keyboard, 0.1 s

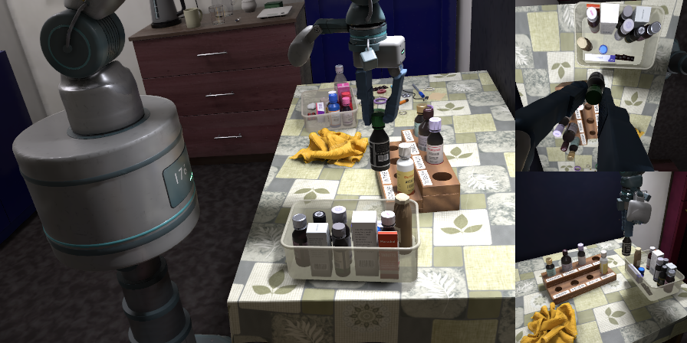R 161 379 916, -1 100 0, -88 0 47, 23. Base. Camera 625, -7 45 89, 99 15 0

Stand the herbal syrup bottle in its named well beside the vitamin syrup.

> d21 r7 w9 e2 x3
